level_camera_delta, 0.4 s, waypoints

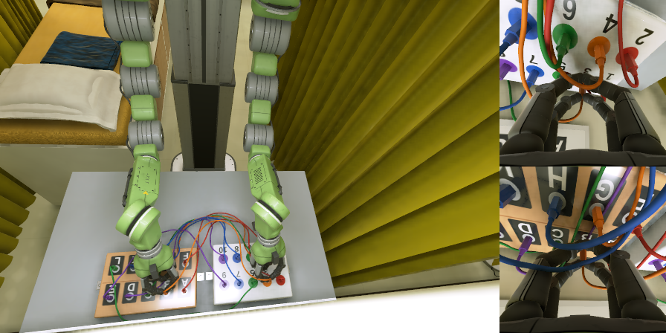R -123 772 69, 16 89 -42, 94 0 35, 0, tips 18 -3 145, 18 6 146, -18 8 147, -18 -8 147. L 174 755 104, 15 89 -42, 93 1 36, 0, tips 18 4 145, 18 -5 145, -18 -8 146, -18 8 147. Base. Camera 851, 14 84 53, 99 -16 0

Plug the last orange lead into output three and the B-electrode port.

R499520500501500500500t500535472i500451453m500450452r500550452 L500519499501500500500t500466473i500547455m500550453r500450453 B500500500
